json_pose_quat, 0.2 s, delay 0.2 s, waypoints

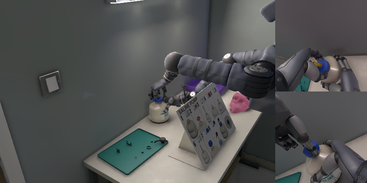R 648 98 86, 31 86 -39, 94 -34 0, 96, tips 15 -19 120, 21 109 122, 4 109 123, -12 108 121, -28 104 102. L 649 103 145, -1 0 -100, -78 -62 1, 44, tips 15 -16 125, 24 -74 126, 6 -75 126, -11 -43 56, -22 -42 51. Base. Camera -217 1121 775, 66 -64 -40, -71 -70 -6
{"right": {"position": [0.648, 0.098, 0.086], "rotation": [0.316, -0.683, -0.481, -0.450], "gripper": 0.096, "thumb": [0.015, -0.019, 0.120], "index": [0.021, 0.109, 0.122], "middle": [0.004, 0.109, 0.123], "ring": [-0.012, 0.108, 0.121], "little": [-0.028, 0.104, 0.102]}, "left": {"position": [0.649, 0.103, 0.145], "rotation": [0.002, 0.901, -0.434, -0.004], "gripper": 0.044, "thumb": [0.015, -0.016, 0.125], "index": [0.024, -0.074, 0.126], "middle": [0.006, -0.075, 0.126], "ring": [-0.011, -0.043, 0.056], "little": [-0.022, -0.042, 0.051]}, "base": [0.000, 0.000, 0.000]}

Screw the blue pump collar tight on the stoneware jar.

{"right": {"position": [0.649, 0.097, 0.085], "rotation": [0.319, -0.679, -0.483, -0.451], "thumb": [0.012, -0.008, 0.122], "index": [0.020, 0.095, 0.126], "middle": [0.005, 0.104, 0.124], "ring": [-0.012, 0.100, 0.123], "little": [-0.028, 0.105, 0.102]}, "left": {"position": [0.648, 0.101, 0.145], "rotation": [0.001, 0.857, -0.515, -0.004], "gripper": 0.030, "thumb": [0.016, -0.037, 0.121], "index": [0.023, -0.062, 0.123], "middle": [0.006, -0.062, 0.122], "ring": [-0.010, -0.043, 0.056], "little": [-0.021, -0.040, 0.051]}}
